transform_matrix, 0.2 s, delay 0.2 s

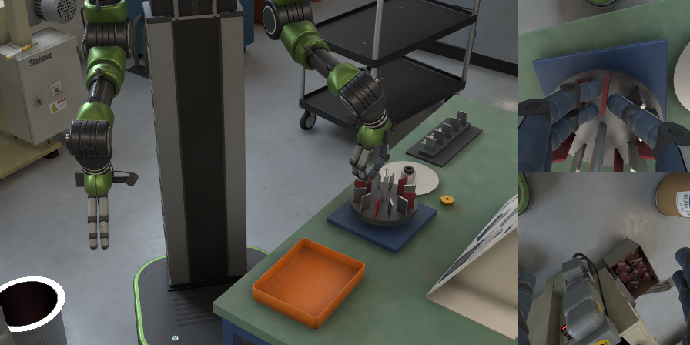R 398 -283 73, 27 -5 -96, 96 -9 27, 126, tips 0 -75 146, 12 74 147, -12 74 147. L 350 338 98, 3 -9 -100, -40 91 -10, 6, tips 0 12 146, 12 -11 146, -12 -12 146. Base. Camera 1739 -213 1084, -82 17 -55, 21 98 0
right matrix: 0.096 0.959 0.266 0.398 0.995 -0.087 -0.048 -0.283 -0.023 0.270 -0.963 0.073; gripper: 0.126; thumb: 0.000 -0.075 0.146; index: 0.012 0.074 0.147; middle: -0.012 0.074 0.147
left matrix: -0.914 -0.404 0.032 0.350 -0.405 0.910 -0.091 0.338 0.008 -0.097 -0.995 0.098; gripper: 0.006; thumb: 0.000 0.012 0.146; index: 0.012 -0.011 0.146; middle: -0.012 -0.012 0.146
base: 0.000 0.000 0.000

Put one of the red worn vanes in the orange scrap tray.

right matrix: 0.096 0.959 0.267 0.397 0.995 -0.087 -0.048 -0.283 -0.023 0.270 -0.963 0.073
left matrix: -0.913 -0.406 0.040 0.350 -0.408 0.908 -0.093 0.338 0.001 -0.101 -0.995 0.098; gripper: 0.000; thumb: 0.000 0.005 0.144; index: 0.012 -0.007 0.146; middle: -0.012 -0.009 0.146
